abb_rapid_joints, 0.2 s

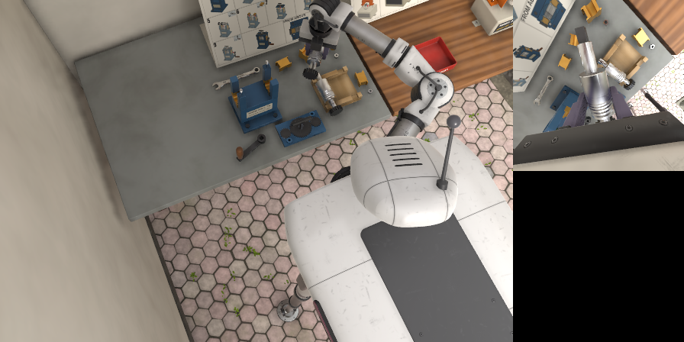R joints 67 100 -80 98 -78 98 -108, 728 -149 212, -1 0 -100, -64 -77 0, 41. Torso joints 649. Base. Camera -6 351 1587, 31 -12 -94, -39 -92 -1
MoveAbsJ [66.8,100.0,-80.3,97.8,-78.4,98.5,-107.9], vmax, fine, tool0;
g_MoveTo 41.2;
Set_torso [649.4];
Set_base [0.0,0.0,0.0];

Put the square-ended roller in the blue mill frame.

MoveAbsJ [60.6,105.4,-79.0,95.0,-73.6,99.2,-88.5], vmax, fine, tool0;
g_MoveTo 31.2;
